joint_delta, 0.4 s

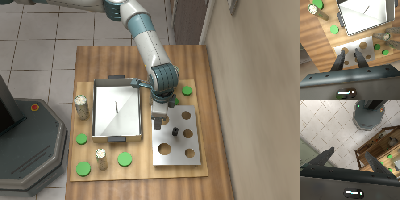R joints 111 58 -89 129 -69 98 -108, 441 -280 321, 0 0 -100, 0 100 0, 128. L joints 94 39 -94 62 -87 90 -116, 749 375 198, -1 0 -100, -64 77 0, 41. Torso joints 738. Base. Camera 1124 -74 1252, -37 39 -85, 68 73 4

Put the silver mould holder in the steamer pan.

L453466497325490459540500 B500500500
